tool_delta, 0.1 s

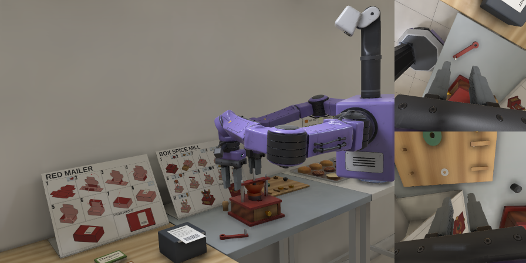R 245 453 1668, 0 100 0, 60 0 -80, 27. L 95 365 1185, 1 100 1, -77 0 64, 34. Base. Camera 568, -1 15 99, 100 7 0

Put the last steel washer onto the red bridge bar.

R534476537500500514500 L500500500
